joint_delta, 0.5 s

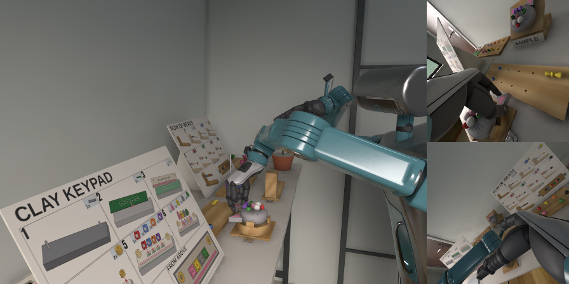R joints 96 52 -16 144 79 -86 149, 478 -127 313, 30 95 -12, 86 -32 -39, 96, tips 15 -12 123, 21 106 124, 4 106 125. L joints 135 -2 -109 78 86 -100 130, 624 27 51, 3 0 -100, -56 -83 -1, 13, tips 15 -27 124, 15 -65 126, 7 -45 64. Torso joints 63. Camera 451 915 408, 27 -95 -18, -96 -27 0

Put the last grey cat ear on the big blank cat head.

R503499499499501499501500 L515505487520516510510487t501493499i501507498m500500500
